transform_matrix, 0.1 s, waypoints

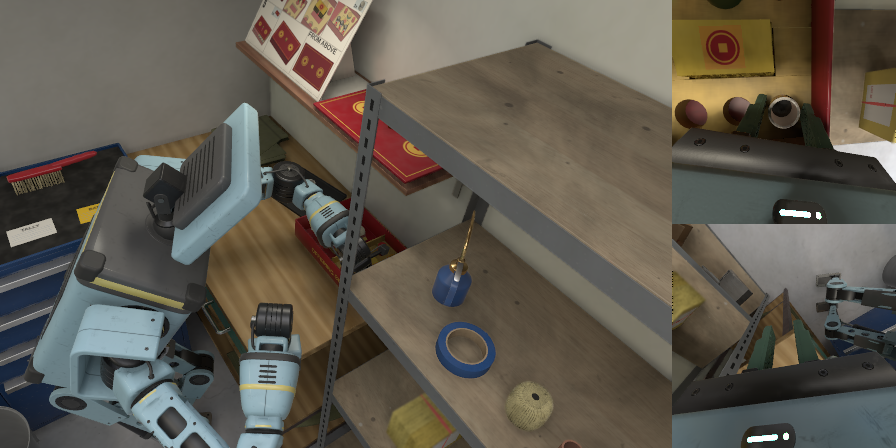R 352 -210 151, 0 0 -100, -100 -8 0, 26. L 637 114 44, 36 9 -93, 25 -97 1, 46. Base. Camera 354 -795 1182, 12 72 -68, 99 -9 9
right matrix: 0.078 -0.997 0.001 0.352 -0.997 -0.078 -0.005 -0.210 0.005 -0.001 -1.000 0.151; gripper: 0.026
left matrix: 0.898 0.254 0.359 0.637 0.239 -0.967 0.086 0.114 0.369 0.009 -0.929 0.044; gripper: 0.046
base: 0.000 0.000 0.000

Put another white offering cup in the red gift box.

right matrix: 0.079 -0.997 0.000 0.352 -0.997 -0.079 -0.001 -0.210 0.001 0.000 -1.000 0.151
left matrix: 0.898 0.254 0.359 0.637 0.239 -0.967 0.086 0.114 0.369 0.008 -0.930 0.074
